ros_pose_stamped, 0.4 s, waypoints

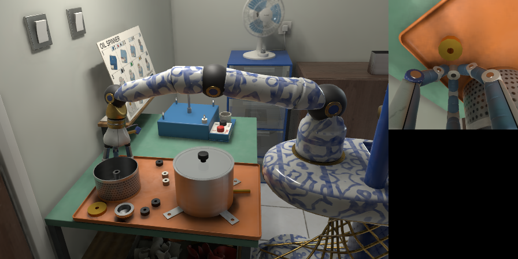R 724 73 21, 8 14 -99, -51 86 8, 16, tips 0 -16 146, 15 8 146, -13 8 146. Base. Camera 280 899 594, 18 -88 -44, -98 -18 -4
pose: {position: {x: 0.7244, y: 0.0734, z: 0.0208}, orientation: {x: -0.259, y: 0.962, z: 0.059, w: 0.057}}
gripper: {position: 0.0162}
thumb: {thumb_x: 0.0000, thumb_y: -0.0160, thumb_z: 0.1463}
index: {index_x: 0.0146, index_y: 0.0084, index_z: 0.1461}
middle: {middle_x: -0.0133, middle_y: 0.0078, middle_z: 0.1460}
base: {forward: 0.0000, left: 0.0000, turn_left: 0.000}

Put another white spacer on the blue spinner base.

pose: {position: {x: 0.7128, y: 0.0593, z: 0.0756}, orientation: {x: -0.246, y: 0.966, z: 0.058, w: 0.056}}
gripper: {position: 0.0015}
thumb: {thumb_x: 0.0000, thumb_y: -0.0088, thumb_z: 0.1431}
index: {index_x: 0.0041, index_y: 0.0019, index_z: 0.1410}
middle: {middle_x: -0.0035, middle_y: 0.0024, middle_z: 0.1411}
base: {forward: 0.0001, left: 0.0000, turn_left: 0.000}
